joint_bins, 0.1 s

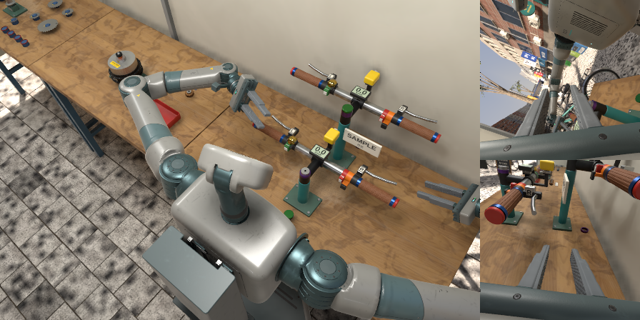R joints 76 65 -92 81 -23 66 -97, 607 -319 135, 6 91 -40, 100 -7 0, 40. L joints 81 72 -86 113 -2 71 -153, 405 200 339, -39 -92 2, -47 18 -86, 40. Torso joints 713. Base. Camera -213 -328 1279, 39 42 -82, 64 -77 -9

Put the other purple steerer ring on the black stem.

128 129 128 129 128 127 128 80 128 129 128 129 128 128 128 80 128 128 128 128
